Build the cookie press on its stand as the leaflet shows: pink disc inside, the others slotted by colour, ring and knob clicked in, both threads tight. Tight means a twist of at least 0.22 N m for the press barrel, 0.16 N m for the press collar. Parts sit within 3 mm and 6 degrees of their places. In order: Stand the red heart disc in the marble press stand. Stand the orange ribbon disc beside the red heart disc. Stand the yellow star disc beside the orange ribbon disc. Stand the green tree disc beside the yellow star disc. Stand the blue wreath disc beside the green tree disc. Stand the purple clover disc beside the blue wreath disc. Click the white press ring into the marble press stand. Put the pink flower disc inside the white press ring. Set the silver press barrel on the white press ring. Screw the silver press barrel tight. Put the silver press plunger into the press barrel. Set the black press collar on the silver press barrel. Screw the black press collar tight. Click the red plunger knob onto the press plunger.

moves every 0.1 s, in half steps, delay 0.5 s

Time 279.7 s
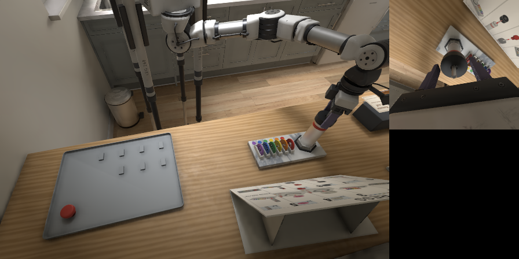C552 R612622353500600500460500408071e572577433

hold
R500500500500500500500
R500500500500500500495
hold
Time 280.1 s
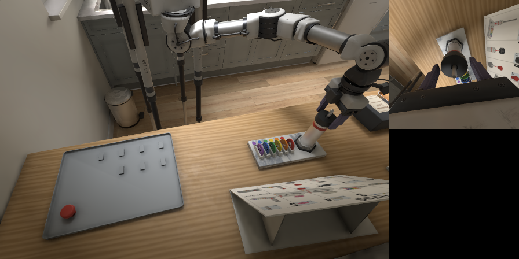C552 R612621353500600500508500400071e572576433

R500500500500502500500
R500500500500504500500
R500500500500508500500
R500500500500524500495
R498500499500548500500
R498500499500576500495
R500500500500596500500
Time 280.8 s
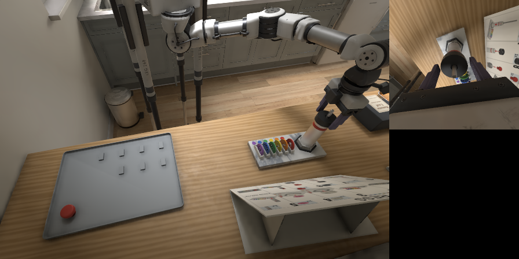C552 R612622353500600500508500400071e572576433

R500500500500604500495
R500500500500606500500
R500500500500608500500
R500500500499608502500
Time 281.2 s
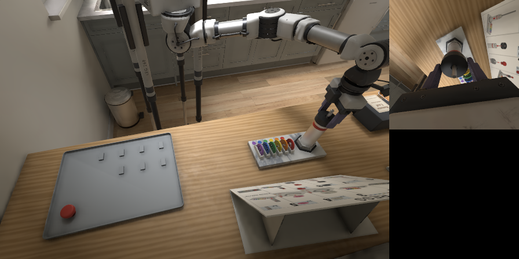C552 R611622353500600500491500400061e572576433

R500500500499608502500
R500500500500608500500
R498500499500608500500
R498500499500608500500
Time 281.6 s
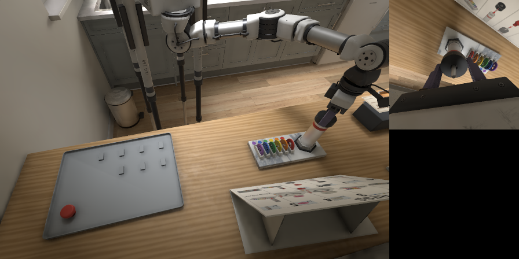C552 R611622353500600500428500431058e572577433

R500500500500608500500
R500500500502606501500
R500500500502606501500
R498500499500608500500
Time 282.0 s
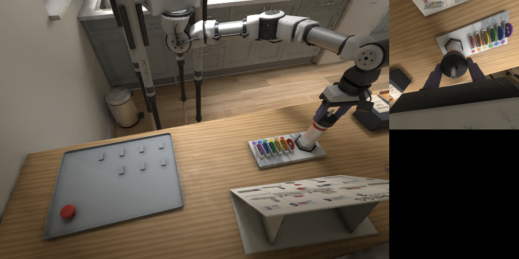C552 R612622353500600500400500501058e573578433

R498500499500608500500
R498500499502608501500
R500500500502608501500
R500500500500604500500
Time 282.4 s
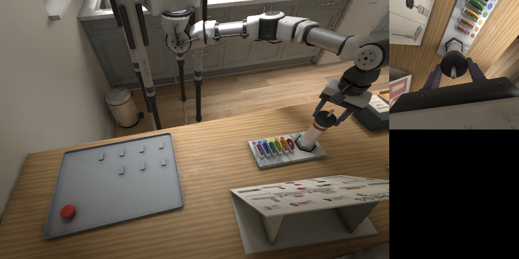C552 R612622353500600500428500570058e573579433

R500500500500588500500
R500500500502566501513
R500500500502538501500
hold
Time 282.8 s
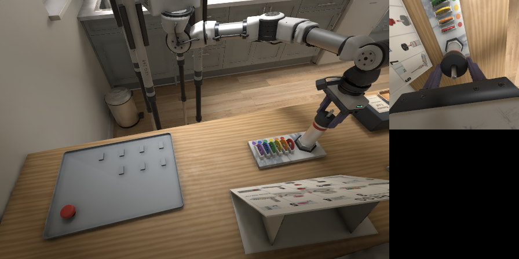C552 R612622352500600500497500600058e573579433

hold
R500500500500496500500
R500500500500476500500
R500500500500452500500
